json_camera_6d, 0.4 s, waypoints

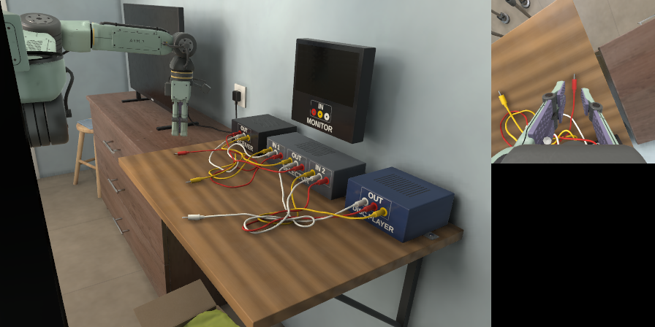R -199 -107 1217, -8 94 33, -7 -33 94, 27. Base. Camera 458, 2 -92 -38
{"arm": {"position": [-0.199, -0.107, 1.217], "rotation": [-0.994, -0.055, -0.097, -0.073, -0.333, 0.940], "gripper": 0.027}, "base": [0.000, 0.000, 0.000]}

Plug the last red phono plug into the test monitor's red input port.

{"arm": {"position": [-0.182, -0.041, 1.244], "rotation": [-0.996, -0.044, -0.084, -0.064, -0.333, 0.941], "gripper": 0.020}, "base": [0.000, 0.000, 0.000]}
